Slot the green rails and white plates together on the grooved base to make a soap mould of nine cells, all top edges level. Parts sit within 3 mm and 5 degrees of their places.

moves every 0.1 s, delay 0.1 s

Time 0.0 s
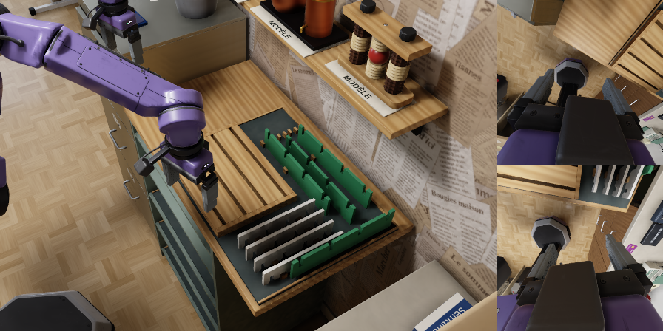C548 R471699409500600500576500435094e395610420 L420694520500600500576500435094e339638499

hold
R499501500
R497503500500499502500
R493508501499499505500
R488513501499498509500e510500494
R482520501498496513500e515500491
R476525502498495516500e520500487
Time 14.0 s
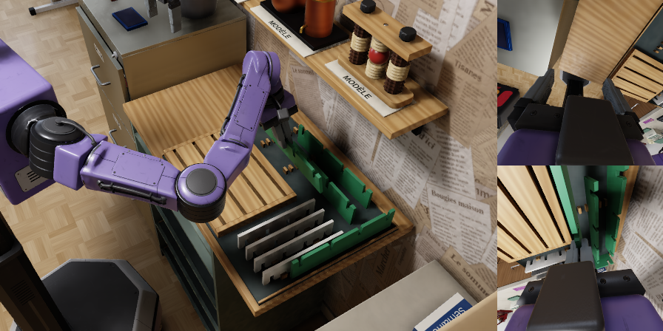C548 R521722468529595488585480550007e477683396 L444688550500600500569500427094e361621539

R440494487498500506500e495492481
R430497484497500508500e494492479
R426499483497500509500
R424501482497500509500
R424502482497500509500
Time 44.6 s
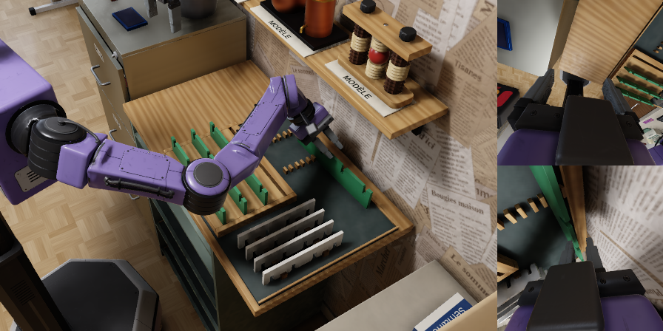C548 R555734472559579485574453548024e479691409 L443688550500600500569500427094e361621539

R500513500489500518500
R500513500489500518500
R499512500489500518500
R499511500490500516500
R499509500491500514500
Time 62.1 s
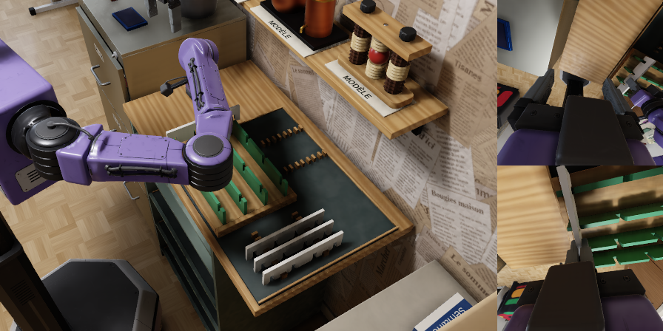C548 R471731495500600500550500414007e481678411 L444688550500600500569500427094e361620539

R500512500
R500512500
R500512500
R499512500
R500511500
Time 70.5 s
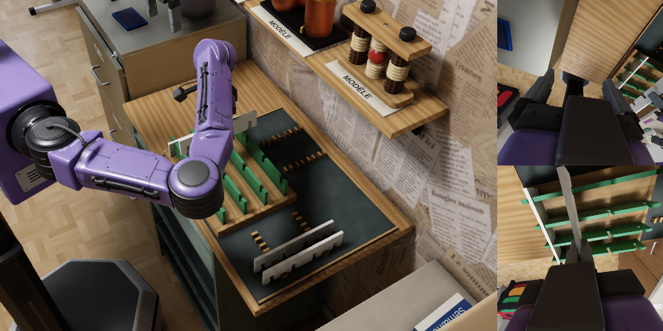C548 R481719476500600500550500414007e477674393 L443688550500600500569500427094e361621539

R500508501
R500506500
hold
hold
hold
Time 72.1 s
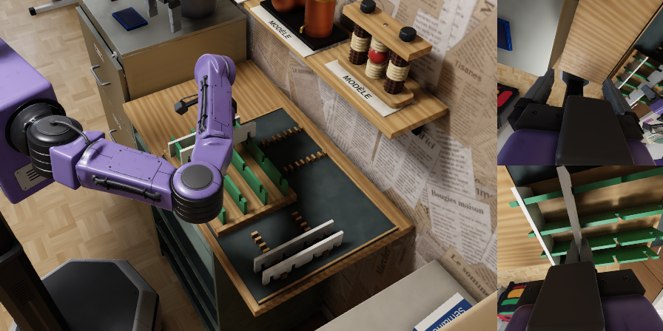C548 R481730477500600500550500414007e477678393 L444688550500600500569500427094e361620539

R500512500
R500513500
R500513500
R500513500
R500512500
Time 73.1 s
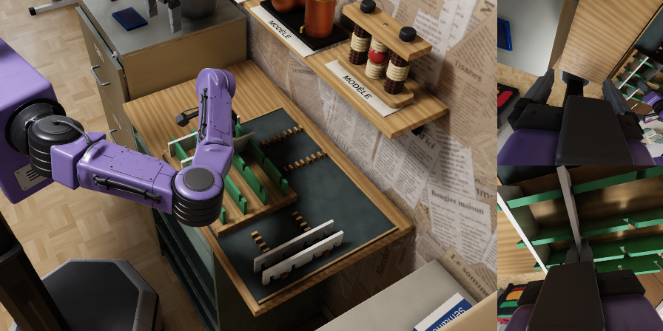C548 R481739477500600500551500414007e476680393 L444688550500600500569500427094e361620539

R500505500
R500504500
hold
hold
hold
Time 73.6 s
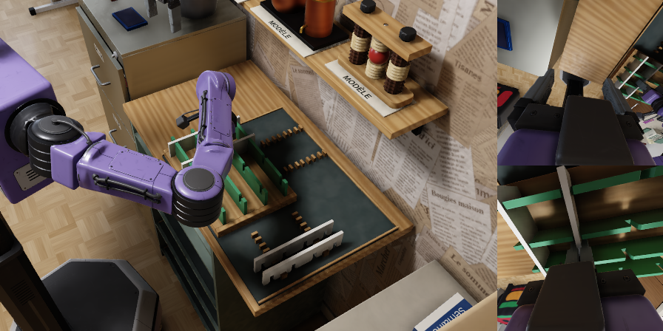C548 R481741477500600500551500414007e476681393 L443688550500600500569500427094e361620539

R500502499499500500517
hold
R500500500
R500497500
R500489500
R500481500
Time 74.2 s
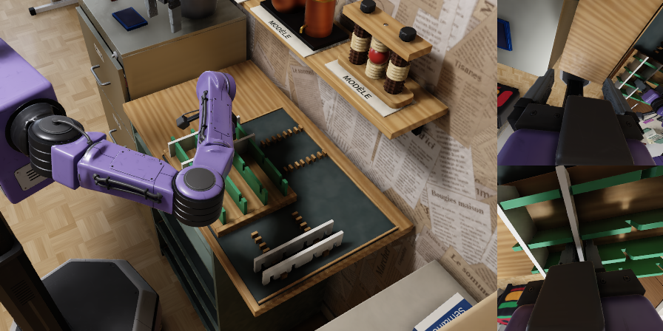C548 R481741477500600499551499414024e477681393 L444688550500600500569500427094e361620539

R500474500
R501473498
R507477490
R515484479
R525490464
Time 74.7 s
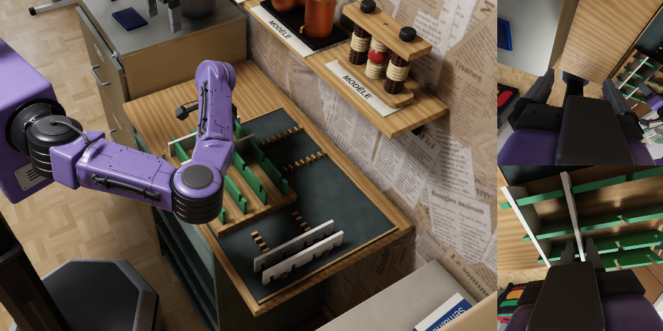C548 R482732475500600499551499414024e476677391 L443688550500600500569500427094e361620539

R533494452
R540496443
R543497439
R545498437
R545499437
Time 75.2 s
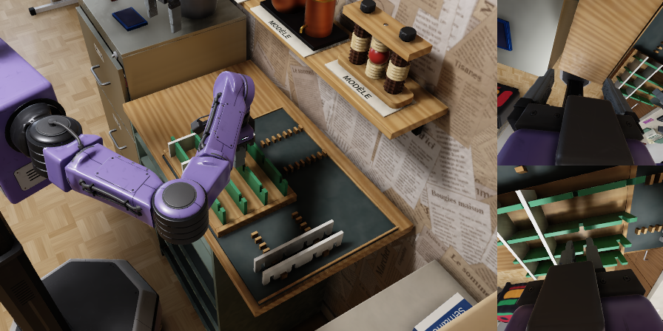C548 R495729456500600500551500414024e468674375 L444688549500600500569500427094e361620539

R545500436
R545501436
R545503435
R545505436
R542508440e487496488
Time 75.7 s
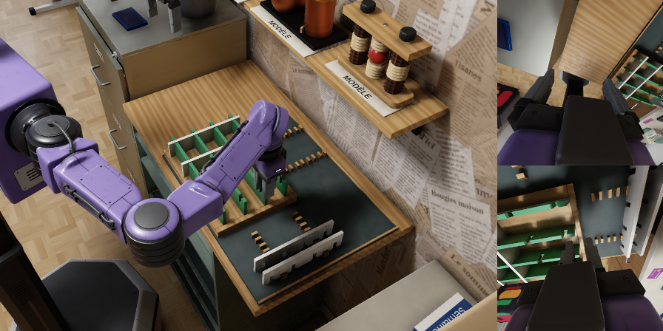C548 R512730431500600500551500414024e459672365 L443688550500600500569500427094e361620539

R538511446e491497493
R531515456e495498496
R524518466e497500499
R515518479
R508515489
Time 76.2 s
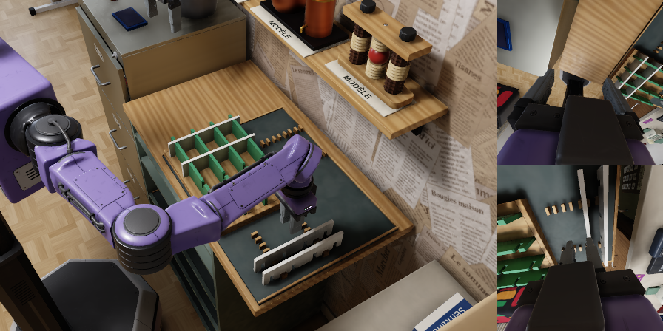C548 R525735412500600500551500414024e457672364 L444688550500600500569500427094e361620539

R503511496
R501508498
hold
hold
hold
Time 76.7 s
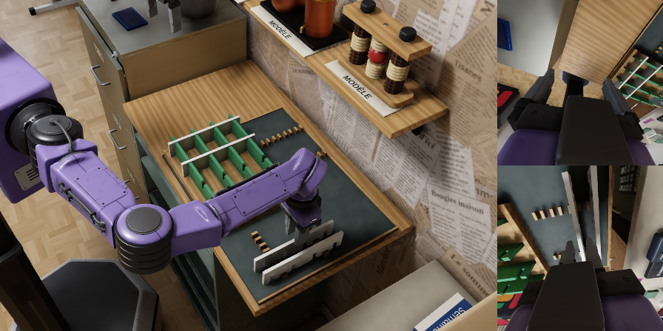C548 R527739410500600499551499414024e458672364 L443688550500600500569500427094e361620539

hold
R500507501501500500500
R499514501
R499519501
R500520501
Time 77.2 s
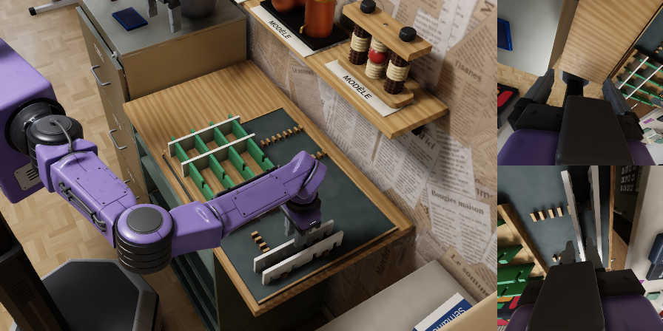C548 R526742410500600500551500414024e458672364 L443688550500600500569500427094e361620539

R500517500
R500513500
hold
hold
hold
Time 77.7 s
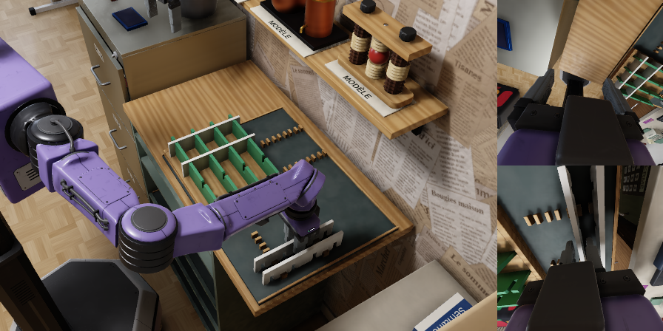C548 R526747410500600500551500414024e459673365 L444688550500600500569500427094e361620539

R500500500500501500476
hold
hold
R500500500500500500500
R500498500
R500491500
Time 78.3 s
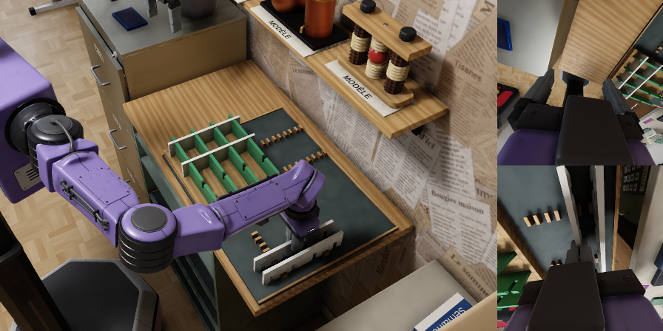C548 R526747410500600500550500413007e459673365 L444688550500600500569500427094e361620539

R500480501
R498463503
R495449507
R488440515
R481441525
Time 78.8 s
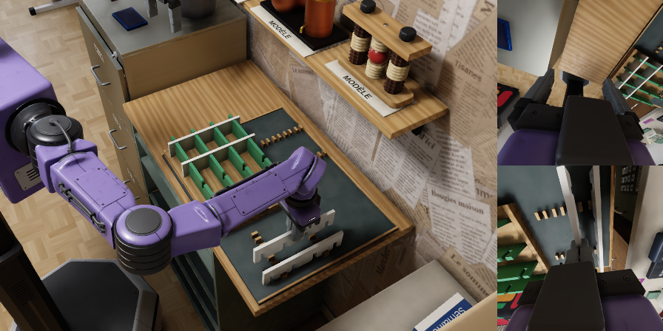C548 R525733412500600500550500413007e457672363 L444688550500600500569500427094e361620539

R471449537
R464459547
R458472555
R455483560
R453492562
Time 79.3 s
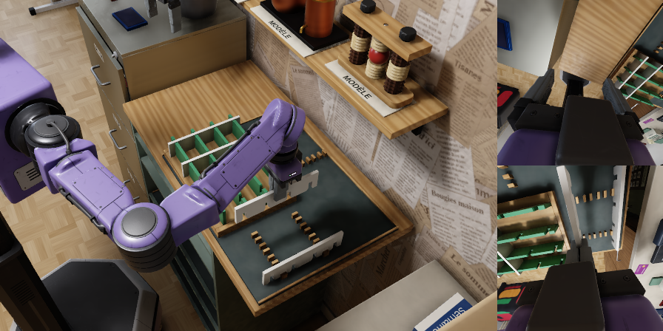C548 R513718429501600500550500413007e459671365 L443688550500600500569500427094e361620539

R453497562
R455500559
R459501554
R465502546e518506524 Le500501500
R472503537
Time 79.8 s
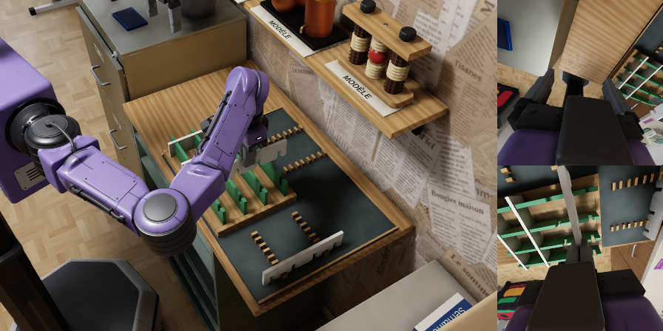C548 R497717452500600500550500413007e467672374 L444688550500600500569500427094e361620539

R480506525
R488509515
R494510507
R498510503
R499508501
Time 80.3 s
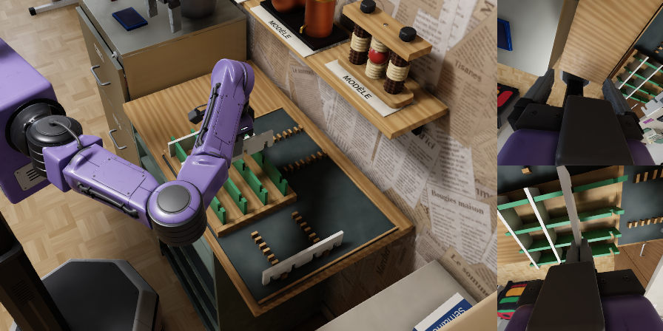C548 R491721459500600500550500413007e470674378 L444688550500600500569500427094e361620539

R500506501
R500503500
hold
hold
R500503499
R500507499
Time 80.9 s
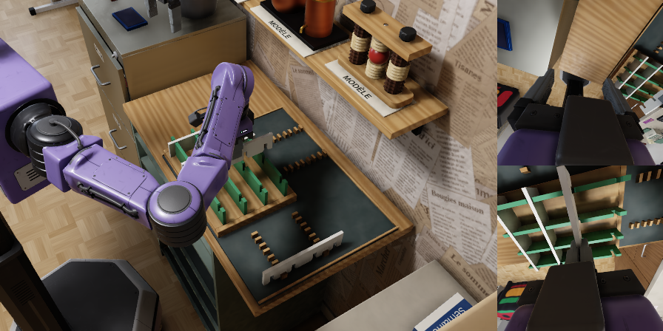C548 R491722459500600500550500413007e469674378 L444688550500600500569500427094e361620539

R500511499
R500513500
R500513500
R500513500
R500513500
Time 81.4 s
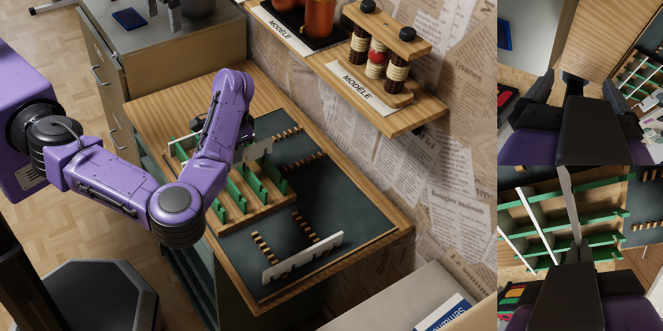C548 R492727459500600500550500413007e469675378 L444688550500600500569500427094e361620539

R500513500
R500513500
R500512500
R500512500
R500512500
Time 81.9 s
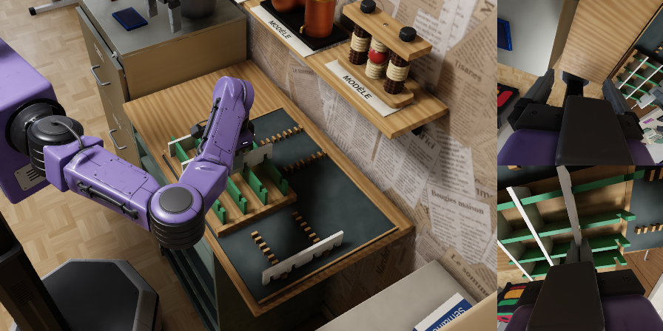C548 R492732459500600500550500413007e469675378 L444688550500600500569500427094e361620539

R500512500
R500513500
R499512500
R499512500
R500511500
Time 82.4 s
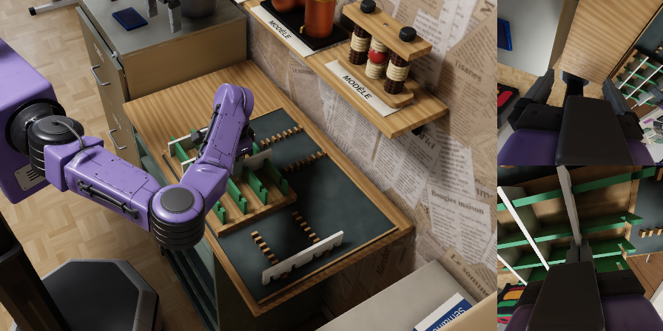C548 R492737459500600500550500413007e469676378 L444688550500600500569500427094e361620539

R500510500
R500508500
R500507500
R500506500
R500505499
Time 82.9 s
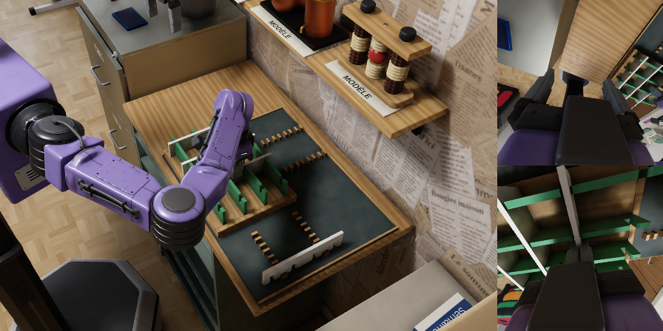C548 R492740459500600500550500413007e469677378 L444688550500600500569500427094e361620539

hold
hold
hold
R500502500500500500517
hold
R500500500
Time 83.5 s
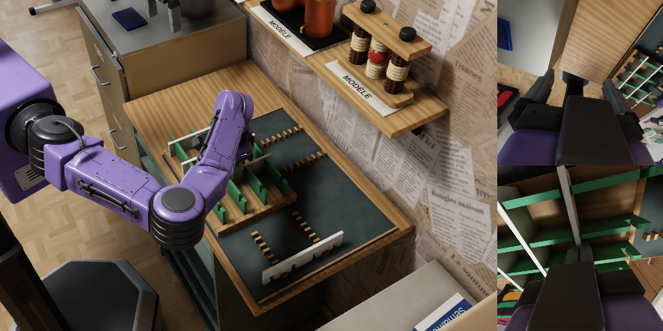C548 R492741459500600500550500413024e469677378 L443688550500600500569500427094e361620539

R500497500
R499490500
R500483500
R500476500
R501473499
